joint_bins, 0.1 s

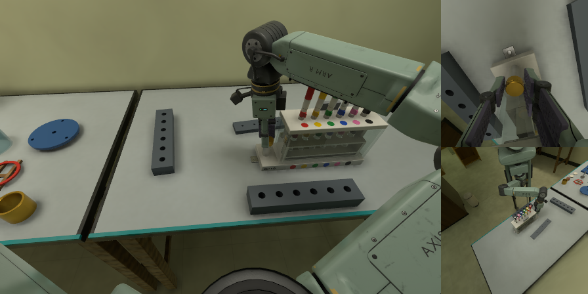R joints 40 113 -81 109 -70 99 -30, 657 102 93, 3 -16 -99, 98 18 0, 29. Torso joints 611. Base. Head 26 46. Camera 228 36 482, 62 30 -72, 44 -90 0

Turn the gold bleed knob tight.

131 125 132 133 123 128 103 67 128 128 128 128 128 128
